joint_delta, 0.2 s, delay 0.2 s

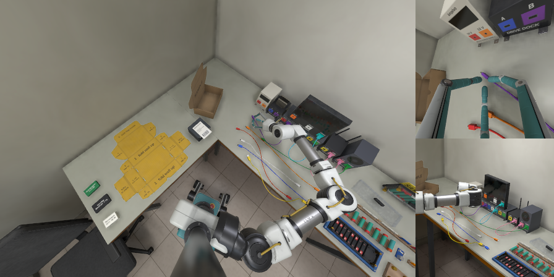R joints 100 46 -104 83 -82 31 -9, 774 -84 38, 54 48 -69, -51 -46 -72, 18, tips 0 -14 199, 13 8 199, -14 8 199. Torso joints 231. Base. Camera 166 15 928, 34 16 -93, 42 -91 -1

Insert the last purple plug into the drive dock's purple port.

R483466508478507497483490t500505499i494496499m506497499 B500500500
